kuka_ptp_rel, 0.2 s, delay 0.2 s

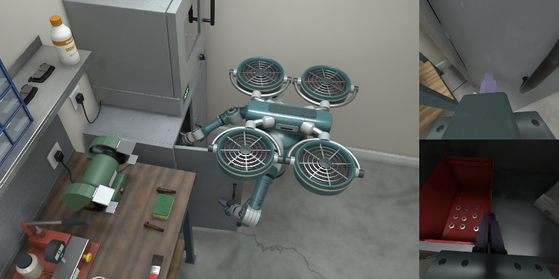R joints 63 -3 -84 32 -155 36 64, 582 -48 575, 75 4 -66, 3 -100 -3, 3. L joints 29 70 -108 105 -96 -33 144, 232 189 493, 61 -56 -56, -67 -74 1, 0. Torso joints 292. Camera 82 1182 2219, 13 -63 -77, -98 -21 0

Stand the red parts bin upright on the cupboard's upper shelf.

R: PTP_REL {A1 0.56, A2 -2.00, A3 0.27, A4 -3.77, A5 2.45, A6 -0.67, A7 -3.11}
R: GRIP(27.8)
L: PTP_REL {A1 -0.02, A2 0.06, A3 -0.03, A4 0.01, A5 -0.07, A6 -0.03, A7 0.05}
